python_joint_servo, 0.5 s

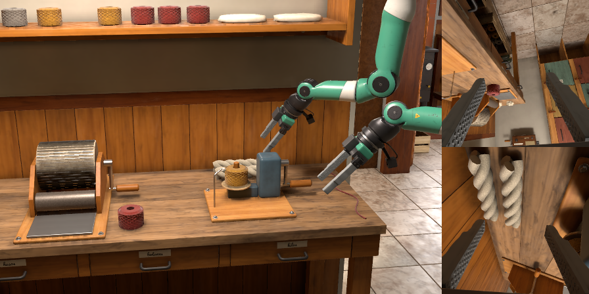R joints 33 -2 90 0 -52 -33, 331 -414 151, 49 -32 -81, 9 95 -32, 80. L joints -37 -24 115 -23 -54 35, 281 88 200, 67 -10 -73, 15 99 0, 80. Torso joints 601. Base. Camera 717 1385 735, -12 -94 -31, -99 13 0
right.servo_j([0.575, -0.043, 1.569, 0.001, -0.906, -0.575])
right.gripper.move(0.080)
left.servo_j([-0.640, -0.411, 2.005, -0.407, -0.946, 0.617])
left.gripper.move(0.080)
torso.move(0.601)
base.move(0.000, 0.000, 0.000)

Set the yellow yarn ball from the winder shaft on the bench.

right.servo_j([0.575, -0.068, 1.605, 0.004, -0.902, -0.575])
left.servo_j([-0.637, -0.412, 2.005, -0.404, -0.944, 0.614])
base.move(0.000, 0.001, -0.004)
